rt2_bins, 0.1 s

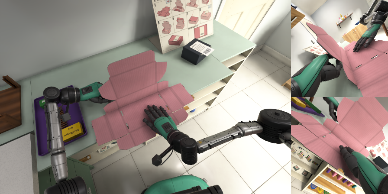R 421 90 860, 28 8 -96, 92 26 29, 29, tips 55 104 75, 27 142 98, 5 153 102, -17 144 99, -40 123 85. L 569 276 941, 7 -44 -89, -24 86 -44, 0, tips 33 -78 95, 29 -111 121, 6 -40 64, -10 -37 59, -22 -38 54. Base. Camera 207 172 1464, 55 -9 -83, -21 -98 -3

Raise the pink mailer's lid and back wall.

0 130 128 125 131 117 129 217 128 128 128 128 128 128 128 128 128 128 128 128 128 128 128 120 126 128 139 128 129 255 128 128 128 128 128 128 128 128 128 128 128 128 128 128 128 128 128 128
